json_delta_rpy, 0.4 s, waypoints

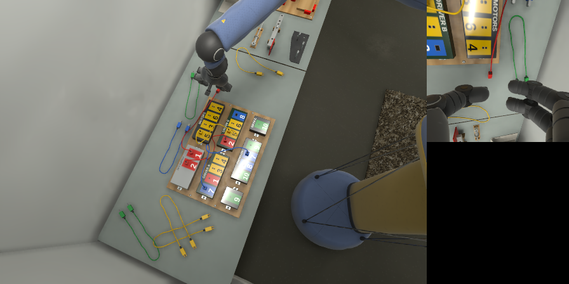R 831 -428 1031, 11 -30 -95, 92 -34 21, 27, tips 0 -25 159, 15 25 160, -15 24 160. Base. Camera 749 168 2005, 6 -32 -95, -100 -5 -5

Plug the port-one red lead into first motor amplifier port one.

{"arm": {"position": {"x": -7.7, "y": -39.7, "z": -54.1}, "rotation": {"roll": -8.7, "pitch": 6.9, "yaw": -5.1}, "thumb": {"thumb_x": 0.0, "thumb_y": 0.5, "thumb_z": 0.0}, "index": {"index_x": 0.0, "index_y": -0.8, "index_z": 0.8}, "middle": {"middle_x": 0.0, "middle_y": -0.9, "middle_z": 0.1}}}
